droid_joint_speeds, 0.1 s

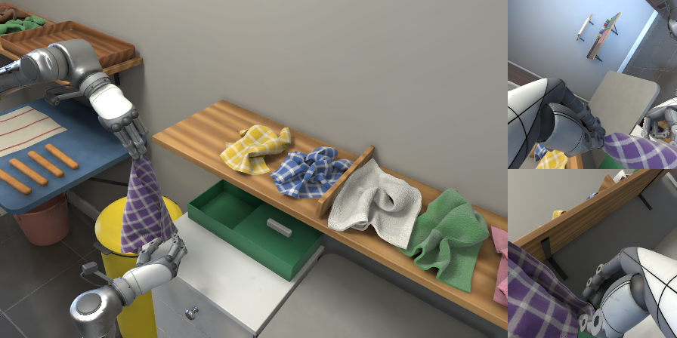R joints 9 12 -48 94 -79 -49 165, 598 2 896, 79 60 -13, 61 -75 25, 21, tips 15 31 134, 26 69 135, 7 68 135, -11 43 71. L joints 60 55 -34 119 100 -62 -34, 590 75 1131, 30 -29 -91, 18 95 -24, 0, tips 18 -46 135, 26 -56 136, 7 -51 135, -11 -46 60. Torso joints 725. Base. Camera 211 -571 1637, 62 51 -60, 67 -74 7

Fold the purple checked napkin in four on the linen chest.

[0.00, 0.00, 0.00, 0.00, 0.00, 0.00, 0.00, 0.86, 0.002, 0.014, 0.000, 0.000, -0.015, 0.000, 0.000, -0.017, 0.000, 0.000, 0.000, 0.000, 0.00, 0.00, 0.00, 0.00, 0.00, 0.00, 0.00, 1.00, 0.000, 0.000, 0.000, 0.000, 0.000, 0.000, 0.000, 0.000, 0.000, 0.000, 0.000, 0.000, 0.000, 0.000, 0.000, 0.00]
